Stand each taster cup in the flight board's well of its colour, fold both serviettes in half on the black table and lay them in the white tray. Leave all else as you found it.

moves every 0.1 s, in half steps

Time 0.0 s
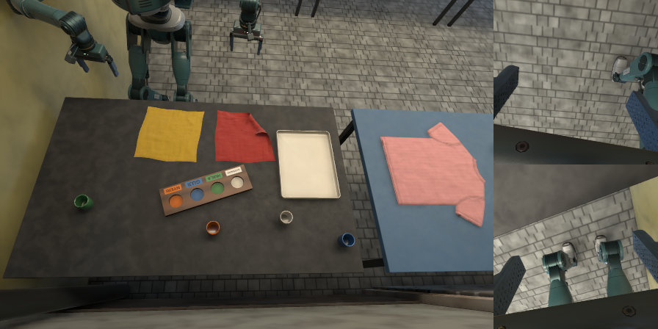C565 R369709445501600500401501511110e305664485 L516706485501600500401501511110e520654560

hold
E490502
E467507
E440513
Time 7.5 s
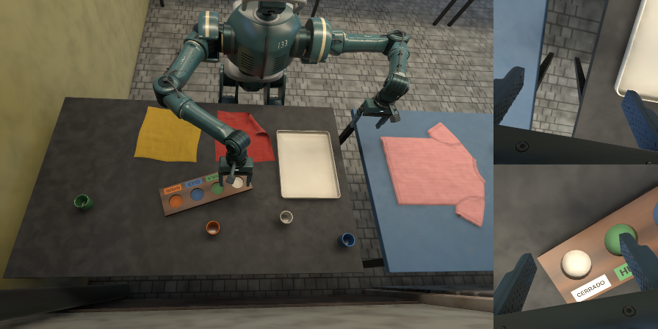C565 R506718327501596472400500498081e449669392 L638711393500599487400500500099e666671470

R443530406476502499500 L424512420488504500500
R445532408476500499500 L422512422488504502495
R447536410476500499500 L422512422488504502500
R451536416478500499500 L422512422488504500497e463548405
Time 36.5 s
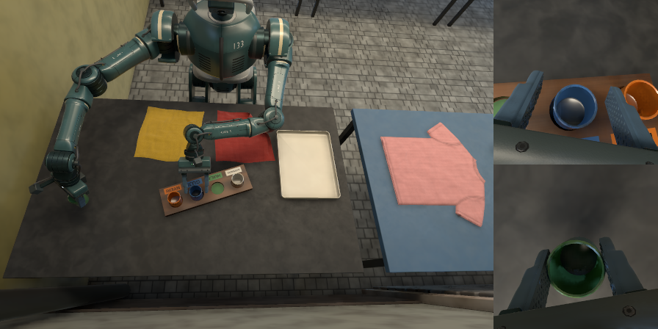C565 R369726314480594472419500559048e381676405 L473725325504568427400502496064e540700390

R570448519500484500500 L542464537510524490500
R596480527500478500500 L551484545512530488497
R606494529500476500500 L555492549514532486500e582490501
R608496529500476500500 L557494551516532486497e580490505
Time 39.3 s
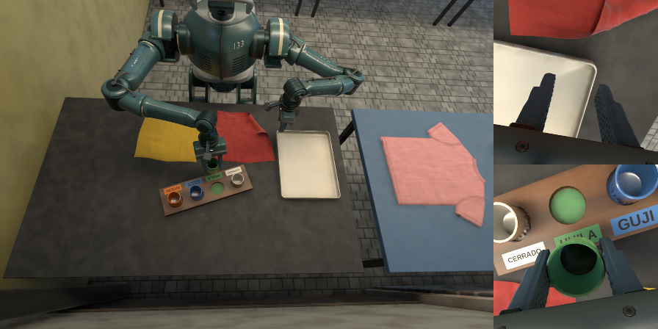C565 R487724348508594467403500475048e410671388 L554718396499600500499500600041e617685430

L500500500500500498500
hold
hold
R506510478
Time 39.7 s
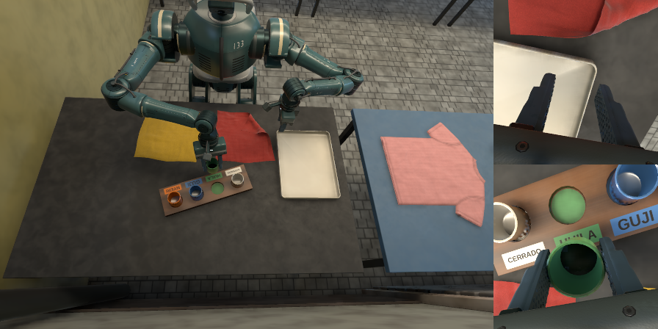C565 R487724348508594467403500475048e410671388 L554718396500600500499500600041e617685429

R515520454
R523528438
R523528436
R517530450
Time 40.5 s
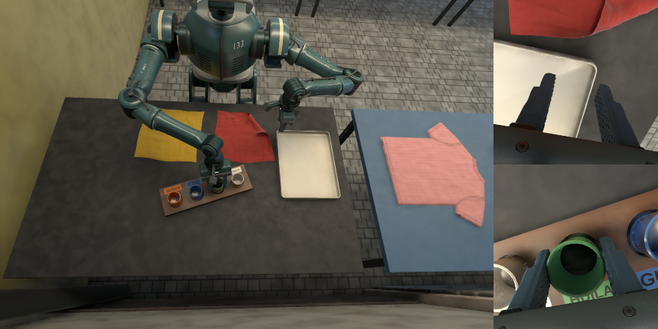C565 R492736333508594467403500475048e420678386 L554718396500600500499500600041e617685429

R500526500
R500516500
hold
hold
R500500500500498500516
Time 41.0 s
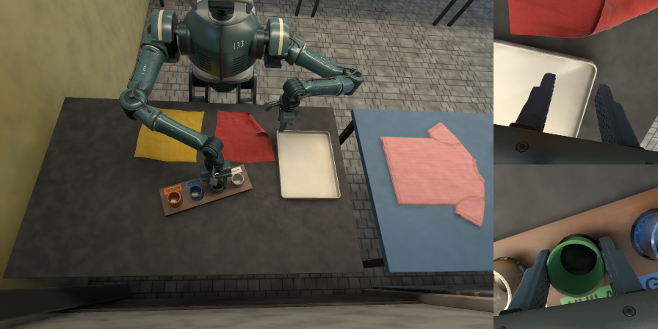C565 R492739333508594467403500475048e421679386 L554718396500600500499500600041e617685429

hold
hold
hold
R500488500 L492502500
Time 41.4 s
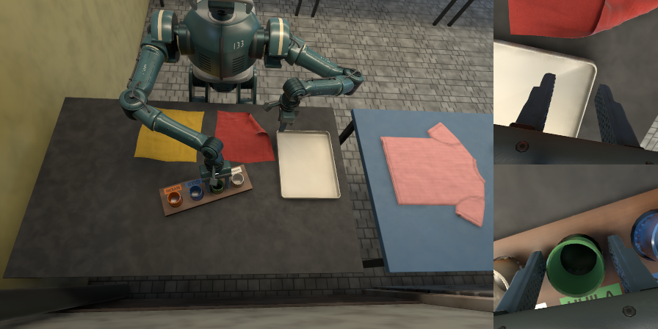C565 R492739333509594467403500474064e420679386 L554718396500600500499500600041e617685429

R500464500 L476504500
R494442504500504498500 L466504500e482498468
R484432512502508498500 L462504502e484488468
R472444522504516498497 L458504501500502500500e480490464
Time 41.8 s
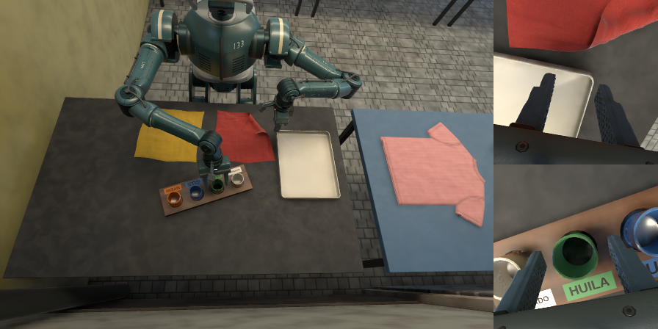C565 R491729334509594467403501477064e418674386 L548719396500600500499500600041e614684424

R460468533504528496500 L452506501e475496458
R451492541506534496497 L448508499e469498454
R445500543506536496500 L444508501e463496452
R445500543506536496500 L444508501500502500500e459496451
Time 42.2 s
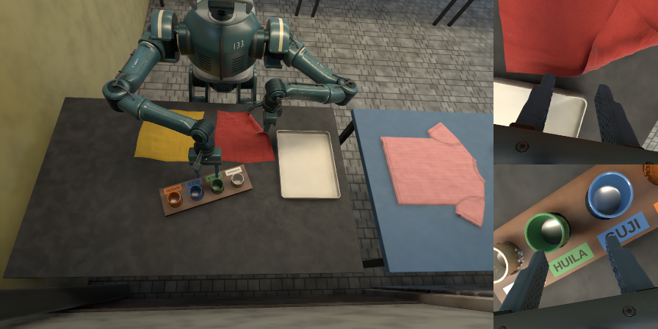C565 R481725342504595469400504500059e409672389 L537720396500600500500500600041e607683414

R445500545506536494500 L446508501e461492455
R445502545506536494496 L446508501e461492457
R445500545506536496500 L446506501500502502500
R445500545508536496500 L446506501
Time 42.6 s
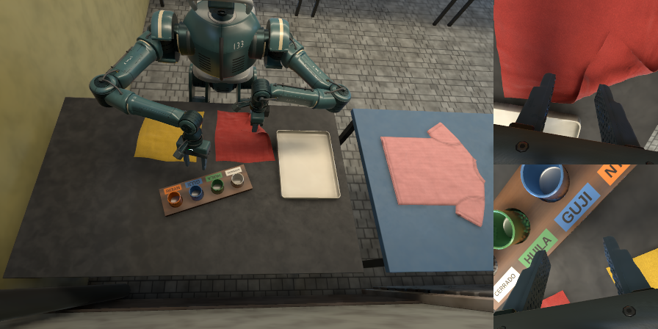C565 R469725351500596472404507526055e398672393 L525722396500600500501500600041e598682404

R447500545508538494500 L446508501
R445502545506538494497 L444510501500502500500
R445502545506536496500 L444508501e450498467
R445500547506536496500 L446508501e452490471
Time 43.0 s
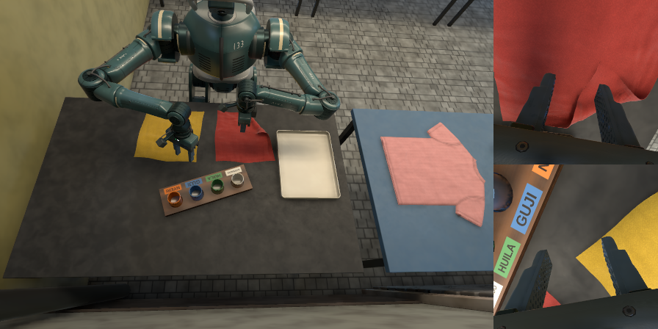C565 R457725361497597477415509552052e388673399 L513724397500600500502500600041e587683397

R447500547506536496500 L446508499e450494473
R447502545508536494497 L446508501500502500500e446498473
R447502545508536494500 L446506501e446504477
R445500545506536496497 L446506501e448502479
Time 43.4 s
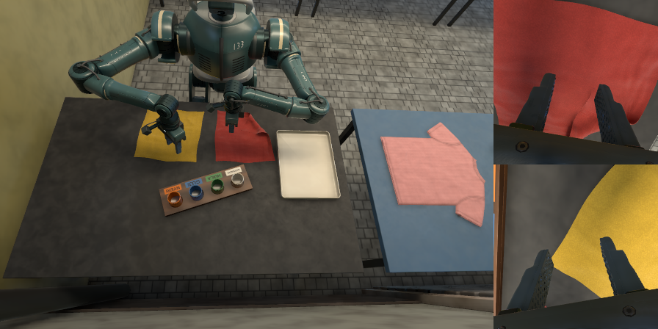C565 R446725371496599483432509573049e378673408 L502725397500600500503500600041e575682391

R447500547506536496500 L446510501e446506483
R447502547506536496500 L446514501500502500500e446508485
R447498545506536494500 L444510501
R447504545508536494497 L446514501500502502500
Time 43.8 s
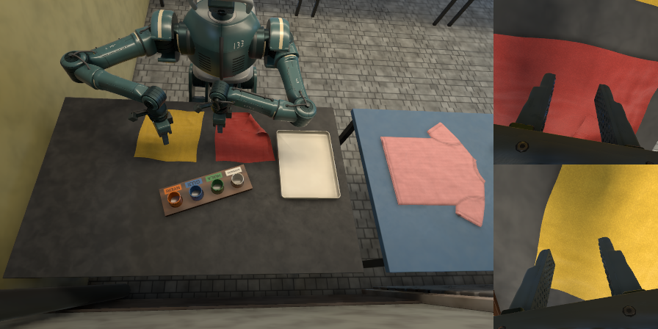C565 R435725380495599489455508589046e369674419 L490728397501600500504500600041e563683388

R449504543506536496500 L448516499
R451506543506534496497 L452520501
R451512543506536496500 L452520501500502500500
R447522545506536494500 L456518501
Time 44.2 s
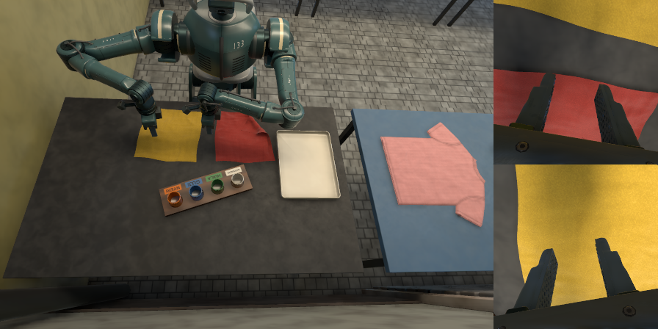C565 R424726390497600494480505598040e361675433 L479731397500600500505500600041e553685387

R443534551506536494500 L466514502
R445538549506532496500 L474514502
R457534539506524498500 L476514500
R472526524504516498500 L482510500
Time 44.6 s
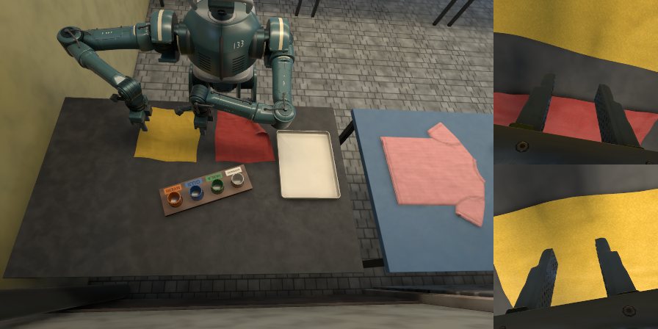C565 R413734399499600499503501600040e357676450 L473735397500600500506500600041e547686387

hold
L498502500
hold
L500500500
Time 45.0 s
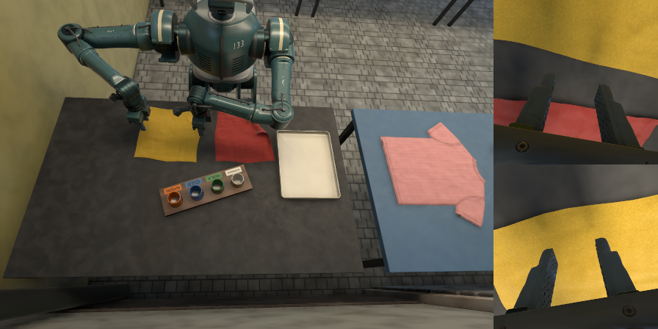C565 R411735400500600500506500600040e356676453 L472735397500600500506500600041e545687387

hold
R500500500
hold
L500498500
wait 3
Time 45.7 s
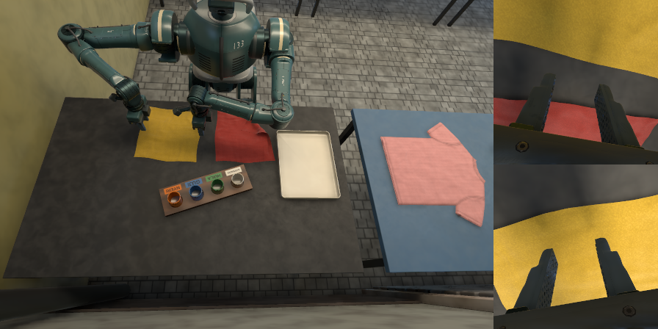C565 R411735400500600500506500600040e356676453 L472735397500600500505500600041e546687387

R492512500 L486514502500502500500
R486526500 L472528504498504500500
R482536498500498500500 L464538506
R484538498 L468538506500504500500
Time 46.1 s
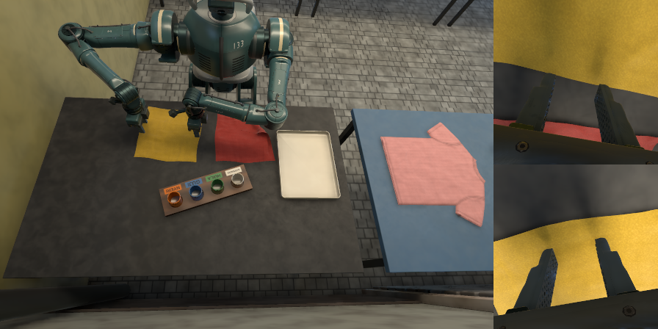C565 R408741400500600500505500600040e356676454 L466741398500600500507500600041e541689387

R490536498 L478538504
R494532500 L490532502
R498518500 L496518500
hold
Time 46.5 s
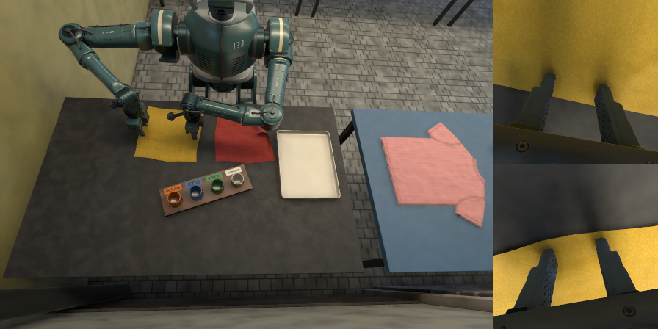C565 R407746400500600500505500600040e356677454 L464746398500600500509500600041e538692388

L500500500
hold
R500502500
R500506500 L500506500
R500512500502500500500 L500512498500498500500
R500512500 L500514498
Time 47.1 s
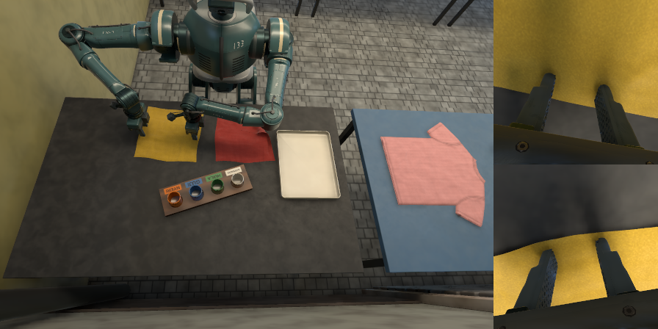C565 R407747400500600500505500600040e356677454 L464747398500600500508500600041e538693388

R500512500 L500512498500500500497
R500510500
hold
R500508500 L500510498
L500508498
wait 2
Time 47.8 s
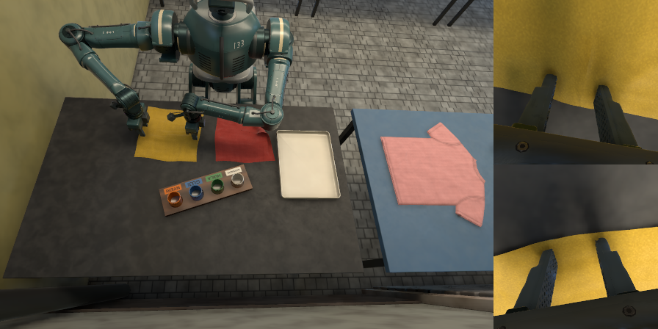C565 R407747400500600500505500600040e356677454 L464747398500600500508500600039e538693389

R500506500500500500496 L500508498500500500496
hold
R500506500502500500496 L500508498500500500496
hold
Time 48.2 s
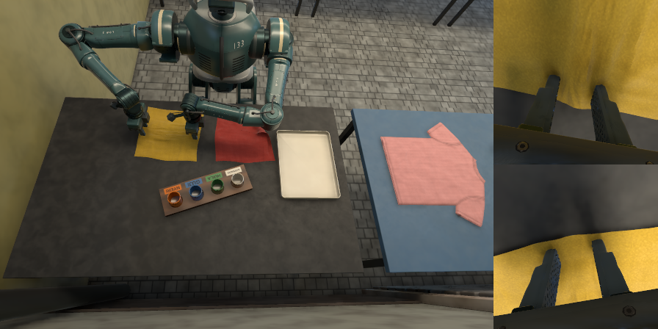C565 R407747400500600500505500600033e356677454 L464747398500600500508500600032e538693389

R500508500500500498496 L500508500500500500496
hold
R500506502502500500496 L500508500500500500496
hold
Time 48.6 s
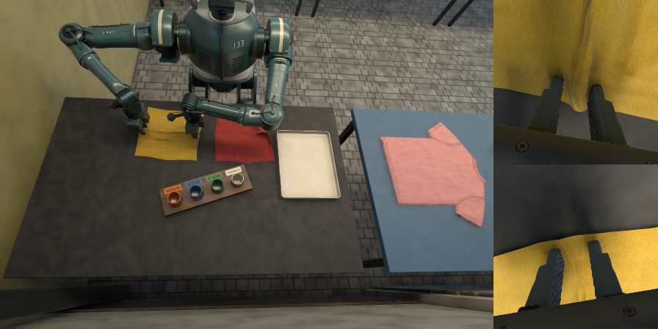C565 R407747400500600500505500600026e356677454 L464747398500600500508500600025e538693389

R500508500500500500496 L500508498500500500496
hold
R500508502502500500496 L502508500500500500496
hold
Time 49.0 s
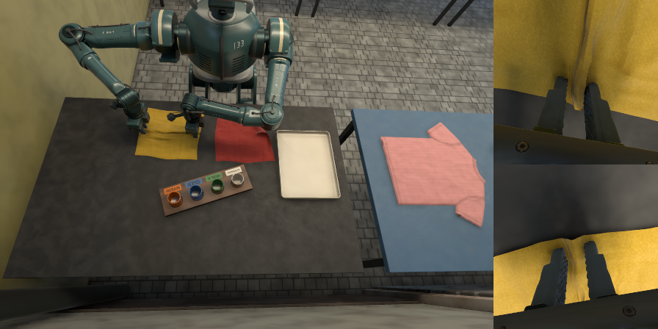C565 R407747400500600500505500600019e356677454 L464747398499600500508500600018e538693389

R498508500500500500496 L500508498500500498496
hold
R500506502502500500496 L502508498500500500496
hold
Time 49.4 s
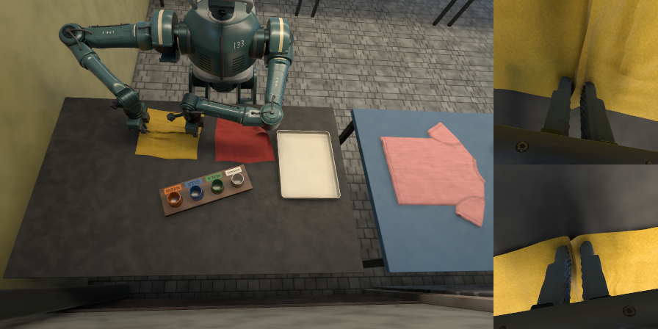C565 R407747400500600500505500600012e356677454 L464747398500600500508500600011e538693389

R498508500500500500497 L502508498500500500497
hold
R498508500502500500497 L500508498500500500497
hold
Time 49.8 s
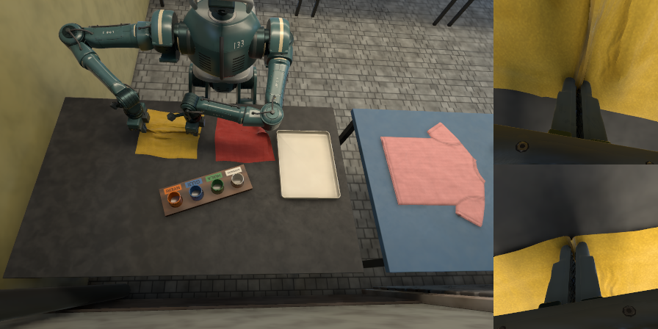C565 R407747400500600500505500600002e356677454 L464747399499600500508500600002e538693389

L502510496
hold
hold
hold
R498484494500498500500 L500486488500494498500
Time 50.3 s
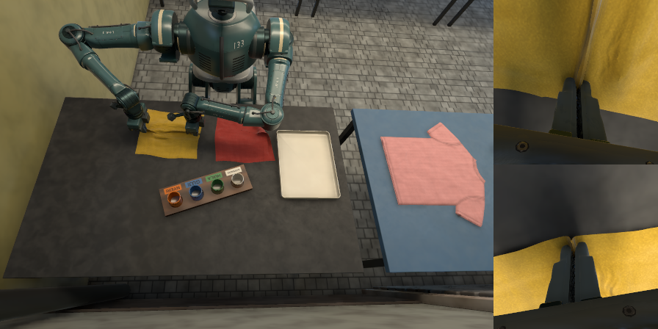C565 R407747400500600500505500600002e356677453 L464747399499600500508500600002e538693389

R498460484500496498500 L500462480500490496500
R498440472 L498440472500492498500
R498432462500498500500 L500430464498496500500
R499426450 L501426450
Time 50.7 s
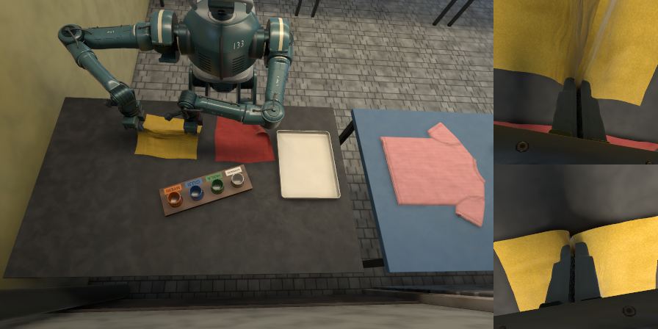C565 R407736395501600500503500600002e356676451 L464736393501600500503500600002e538687387

R499424442 L499424442500498500500
R497422440 L499422440
R497424438 L497422440
R499432438e506494466 L497432440e488446500
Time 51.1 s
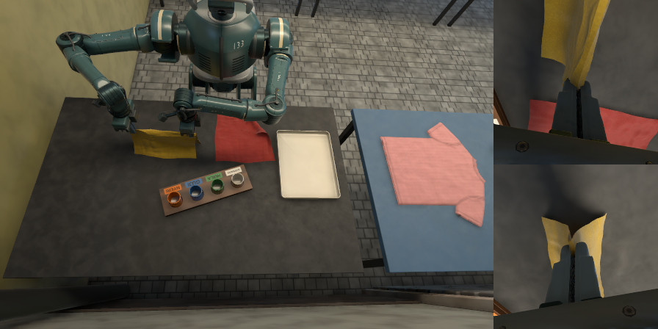C565 R407719382501600500503500600002e359675440 L463720380500600500502500600002e536678387

R499444438e519484446 L499446438e486438502
R497472438 L499472438e490458504
R499504442 L499502444
R498536472 L498534472
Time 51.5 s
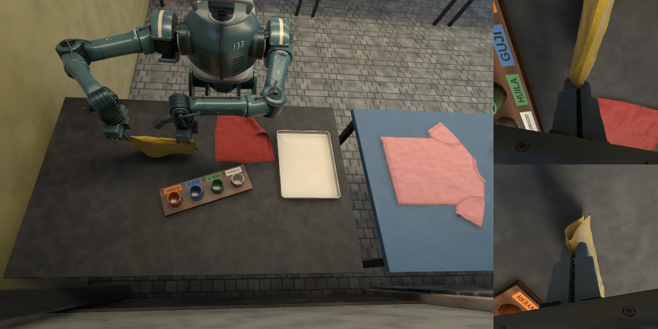C565 R407713369501600501503499600002e363673429 L463713368500600500502500600002e534670387

R500550506 L500550506
R500556536 L502558536
R501556552 L501556550
R501554558 L501554556
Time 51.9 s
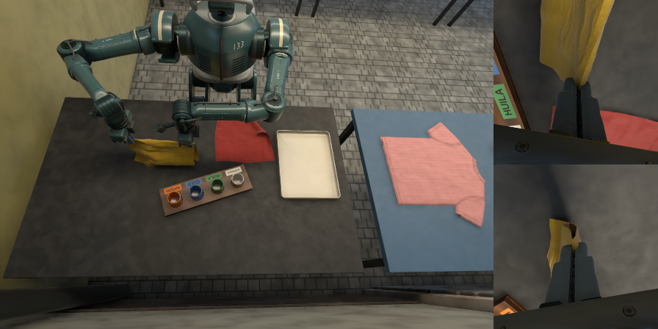C565 R407724375500600500503500600002e361676435 L463724373500600500502500600002e536676387

R501554560 L503552560
R501552560 L503554560
R503550560 L503550558
R503544556 L501544556
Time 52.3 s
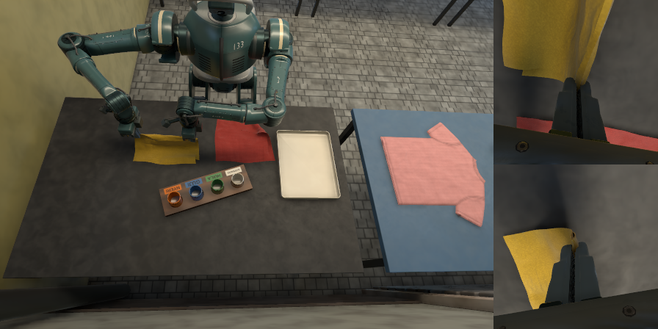C565 R407735387500600500503500600002e358678445 L464735385500600499502501600002e538683387

R501538552 L501538552e500514502
R501534550 L501536550e500512502
R501534548 L501534550e494520504
R501530546 L501532546e494522504
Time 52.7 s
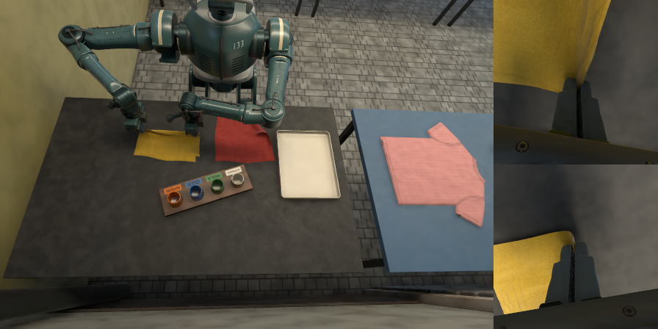C565 R407743398500600500503500600002e356677453 L464743396500600499502501600002e538687387

R501526542 L501526540
R502516526 L502516526
hold
hold
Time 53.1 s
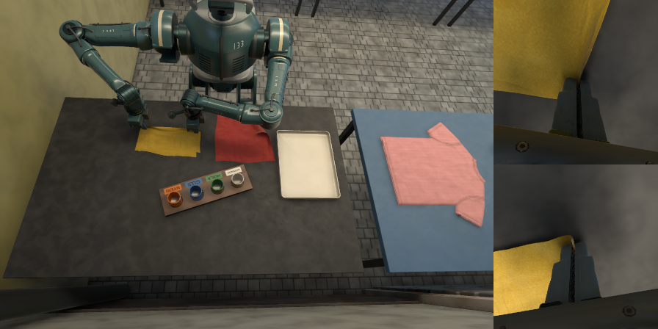C565 R408746404500600500503500600002e356677457 L464747402500600499502501600002e537689388

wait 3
L500502498
hold
L500502500
hold
hold
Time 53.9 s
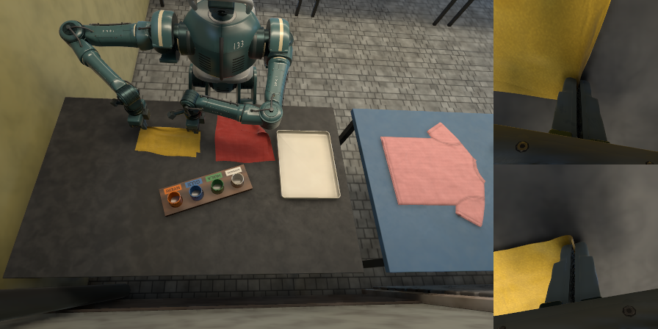C565 R408746404500600500503500600002e356677457 L464747402500600500502500600002e537689388

R500500500500500500522 L500502500500500500522
hold
hold
hold
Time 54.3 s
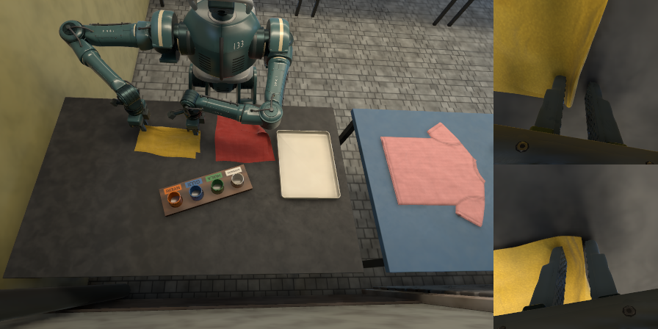C565 R408746404500600500503500600024e356677457 L464747402500600500502500600024e537689388

hold
hold
R500488500 L500488500
R500466500 L500466500
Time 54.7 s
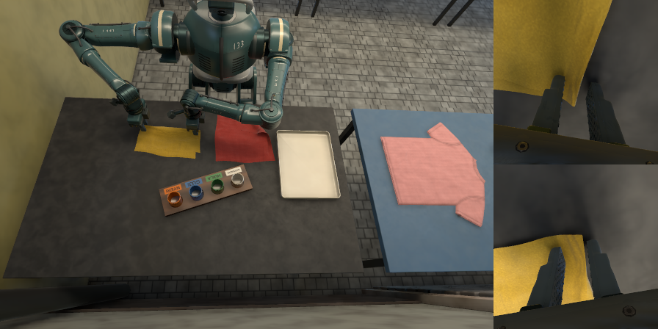C565 R408745404501600500503500600024e356677457 L464745402501600500502500600024e537689388

R510446500 L510448500
R528434498500498500500 L528442502
R554444495500498500505 L552450507500498500497
R578468491500498500500 L572464509
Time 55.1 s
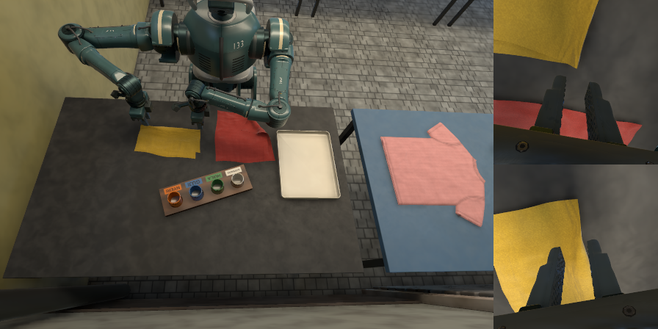C565 R416733403501600500502500600029e356676453 L472734403500600499501501600021e542684386

R596490489500498500508e521508388 L584478509502496498500
R602496491500496500500e538504376 L592488509502496498500
R602496491500496500503 L594494509500496500496
R600496491500496500500 L596496511500496500500
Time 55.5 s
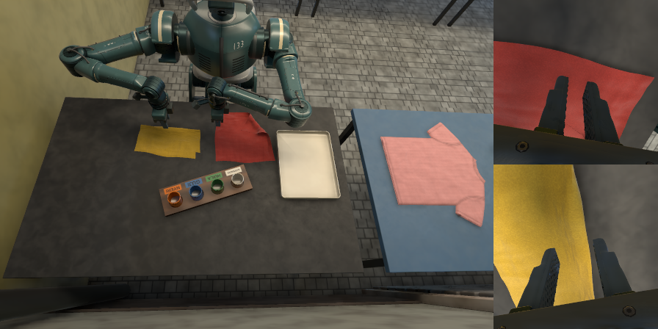C565 R437731402500600500499500600036e364678428 L491732405500600499498501600017e561683387

R600498489498498500504 L596498511
R602502491498498500500 L596502511502498498500
R600506491500496500500 L592506511502496500497
R596514491e587508419 L586512509
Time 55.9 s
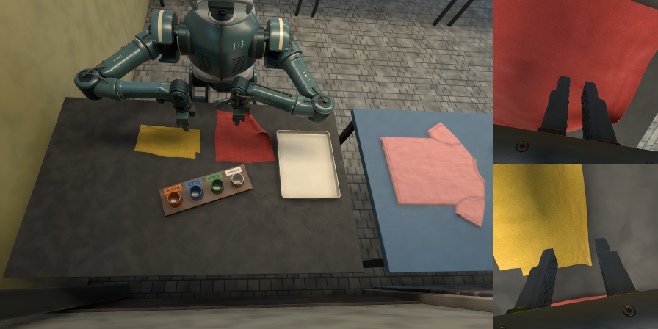C565 R459732400499600500497500600040e381680405 L511732407500600500496500600014e582683394

R582518493500498498500 L574516509500498500500
R564518495 L560518507500498498500
R540514497 L538512504
R516506498 L516506502
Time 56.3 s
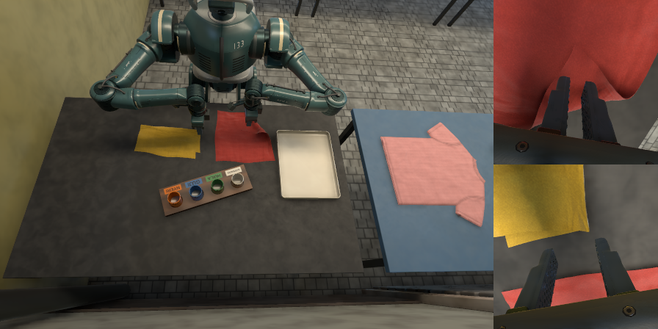C565 R470735399500600500496500600040e394682395 L522735409500600500495500600014e596685403

hold
hold
R500500500
L496508500
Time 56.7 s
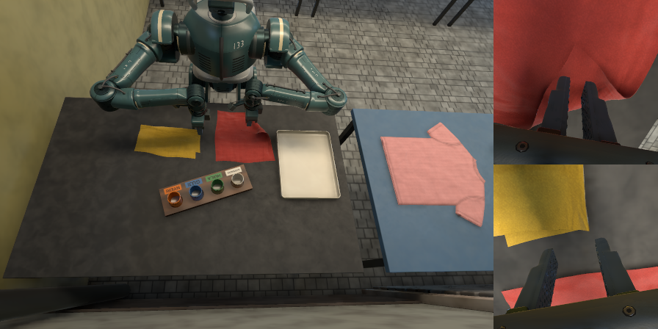C565 R470735399500600500496500600040e395682395 L522736409500600500495500600014e596685404

L490520502
L486530502
L488536502500498502500e490514496
L492536502
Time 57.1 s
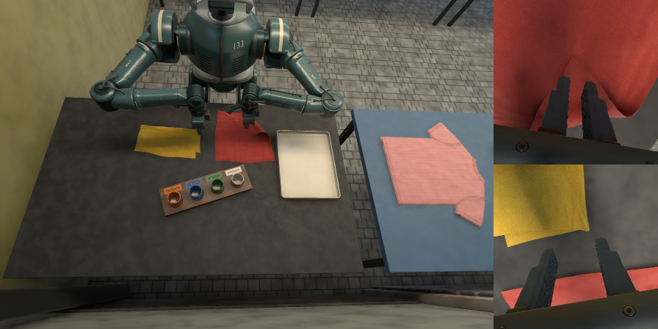C565 R470735399500600500496500600040e395682395 L520742409500600500494500600014e594688403

L496530500
L498520500
L500510500
hold
